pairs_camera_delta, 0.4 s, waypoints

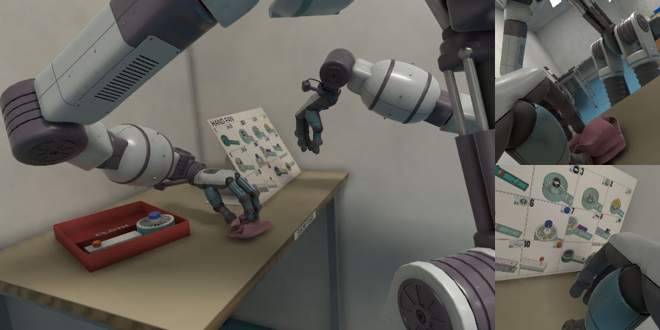R 192 -57 1124, 8 97 22, -38 -17 91, 32, tips 22 32 153, 30 84 155, 6 84 154. L -10 133 928, 54 84 -10, -66 49 56, 29, tips 22 -34 152, 30 -83 154, 6 -82 155. Base. Camera 358, -8 -97 -21

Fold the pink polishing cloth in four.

R: position x=+0 y=+0 z=+0 thumb thumb_x=+0 thumb_y=+0 thumb_z=+0 index index_x=+0 index_y=+0 index_z=+0 middle middle_x=+0 middle_y=+0 middle_z=+0 | L: position x=-8 y=-12 z=+1 rotation rx=+0.0 ry=-0.1 rz=+0.0 grip=+4 thumb thumb_x=-1 thumb_y=+3 thumb_z=+1 index index_x=+0 index_y=+0 index_z=+0 middle middle_x=+0 middle_y=+0 middle_z=+0 | base forward=+0 left=+0 turn_left=+0.0
